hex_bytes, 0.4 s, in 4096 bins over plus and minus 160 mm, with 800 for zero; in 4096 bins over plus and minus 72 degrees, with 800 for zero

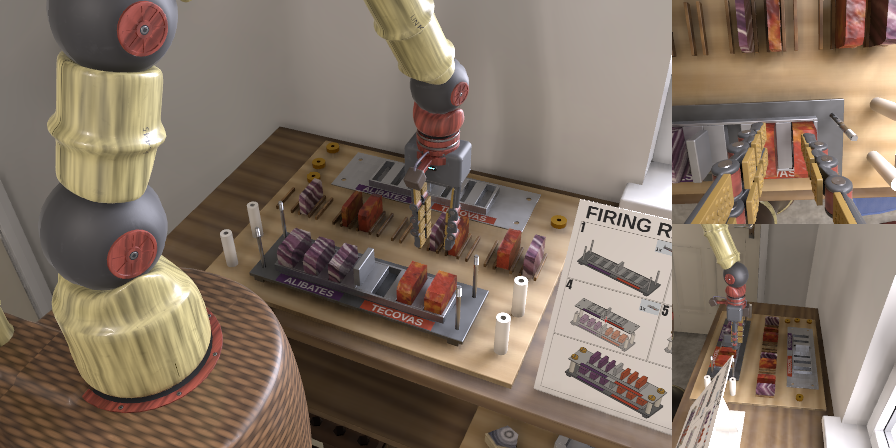R 103 809 948, -1 100 0, 88 1 -47, 33. Base. Camera 956, -5 63 77, 100 8 0

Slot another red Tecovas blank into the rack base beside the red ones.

BACA908D17FF801800BF1800800800
